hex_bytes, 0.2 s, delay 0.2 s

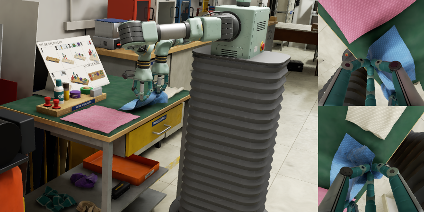R 31 516 1833, 0 100 0, 86 0 -51, 3, tips 0 -11 145, 8 4 146, -8 3 144. L -47 516 1685, 0 100 0, -86 0 51, 1, tips 0 8 144, 7 -6 143, -7 -5 143. Base. Camera 1382, 2 31 95, 100 -6 0

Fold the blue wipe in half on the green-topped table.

80580473B800800800EF98008008008008008008008008008017F9744800800800FFF800800800800800800800800800800800800
